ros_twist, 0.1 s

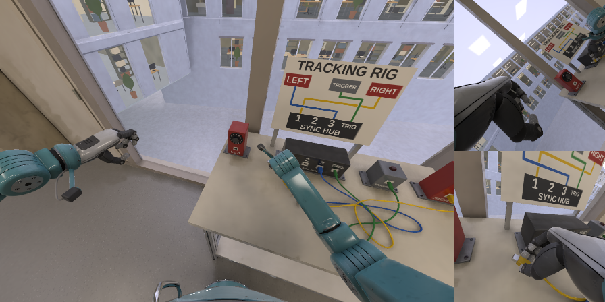R 557 -200 69, 35 24 -91, 55 -84 -2, 11, tips 15 34 124, 24 60 125, 6 60 125. L 467 291 253, 52 -24 -82, -66 50 -56, 16, tips 17 -25 107, 17 -68 108, 6 -43 74. Base. Head 0 46. Camera 121 0 605, 70 0 -72, 0 -100 0

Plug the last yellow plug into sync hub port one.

right_twist: {linear: {x: -0.048, y: -0.046, z: 0.008}, angular: {x: -0.06, y: 0.10, z: -0.68}}
right_gripper: {position: 0.000}
right_thumb: {thumb_x: 0.000, thumb_y: 0.000, thumb_z: 0.000}
right_index: {index_x: 0.000, index_y: 0.000, index_z: 0.000}
right_middle: {middle_x: 0.000, middle_y: 0.000, middle_z: 0.000}
left_twist: {linear: {x: 0.000, y: 0.000, z: 0.000}, angular: {x: 0.00, y: 0.00, z: 0.00}}
left_gripper: {position: 0.016}
left_thumb: {thumb_x: 0.000, thumb_y: 0.000, thumb_z: 0.000}
left_index: {index_x: 0.000, index_y: 0.000, index_z: 0.000}
left_middle: {middle_x: 0.000, middle_y: 0.000, middle_z: 0.000}
cmd_vel: {linear: {x: 0.000, y: 0.000}, angular: {z: 0.00}}
head: {pan: 0.00, tilt: 0.00}
